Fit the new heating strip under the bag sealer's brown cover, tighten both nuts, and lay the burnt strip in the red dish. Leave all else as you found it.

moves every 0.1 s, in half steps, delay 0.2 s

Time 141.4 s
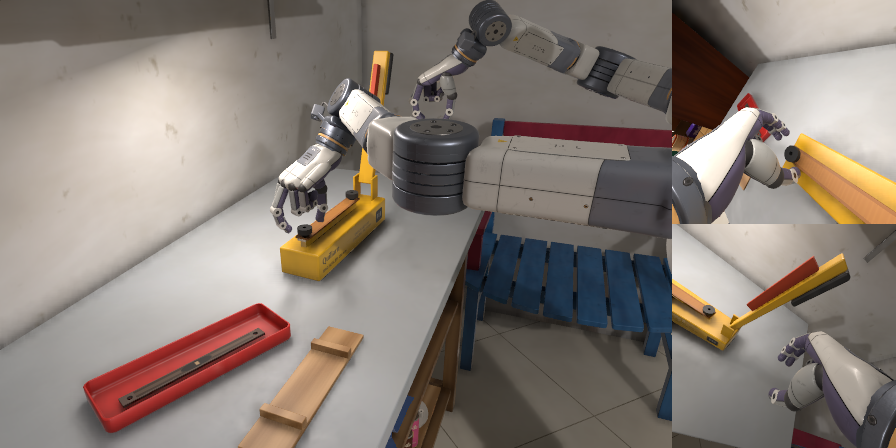C525 R550568532500600500412500548044t515517625i524576625m506576625r490540566l478539560e648548539 L478597458500600500587500549051t515487624i524421626m506420625r490460566l479460559e523551391

Lt500498500i500502500
Lt501493499i500504499m500504499r500500498l500500499
L500504500t500496500i500506500m500505500r500500501l500501500
L500512500t500496500i500505500m500505500r500500501
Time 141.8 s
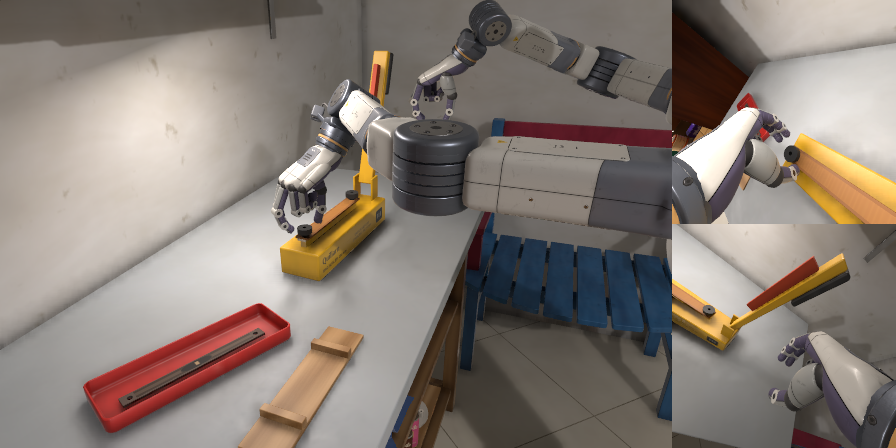C525 R550568532500600500412500548044t515517625i524576625m506576625r490540566l478539560e648548539 L478597458500600500587500549043t515483624i524425626m506424625r490460566l479460559e523551391

L500518500t500497500i500504500m500504500r500500501
L500520500t500496500i500506500m500505500
L500514500t500496500m500505500
Lt500496500i500505500m500505500
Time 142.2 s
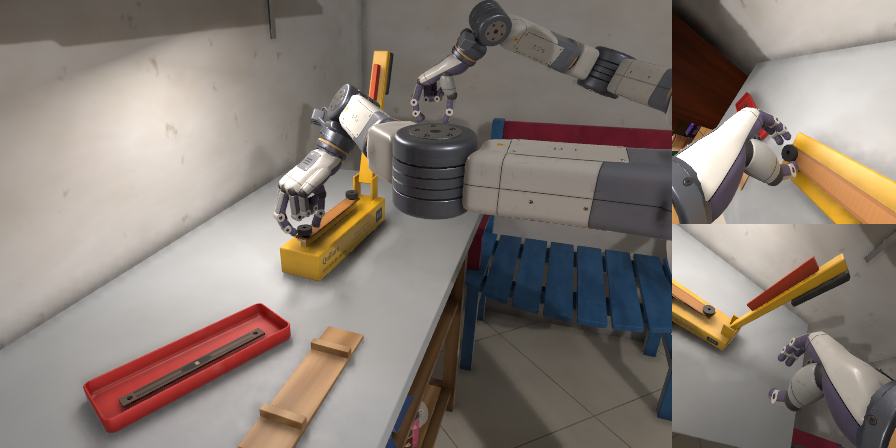C525 R550568532500600500412500548044t515517625i524576625m506576625r490540566l478539560e648548539 L478600458500600500587500549032t515478624i524431625m506430625r490460566l479461559e523553391

Lt500496500i500506500m500505500
Lt500501500i500506500m500505500
Li500505500m500505500
Li500504500m500505500
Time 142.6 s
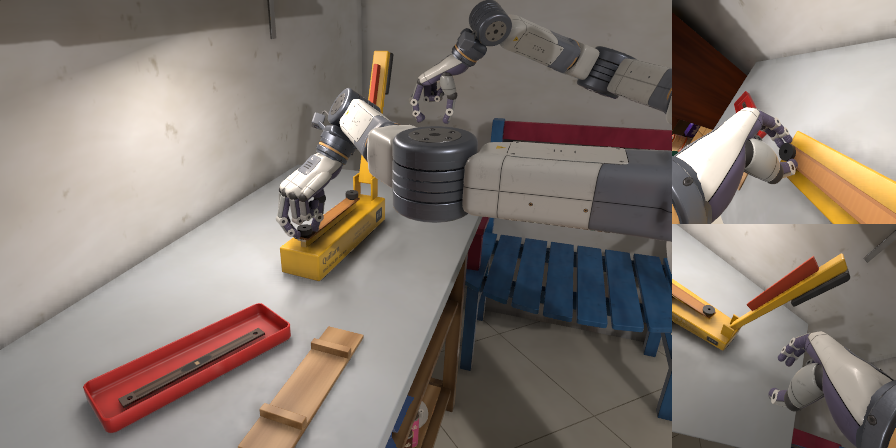C525 R550568532500600500412500548044t515517625i524576625m506576625r490540566l478539560e648548539 L478600458500600500587500549023t515475625i524438626m506437625r490460566l479461559e523553391

L500500500502512499500t500493499i499503499m500501499
L501500502502532499500t501484497i499505498m500504498r500500498l500499498
L501502502500550500500t502477494i498509496m499507496r500500497l501500497e480494448
L500500500500558500500t501478493i498511496m499509496
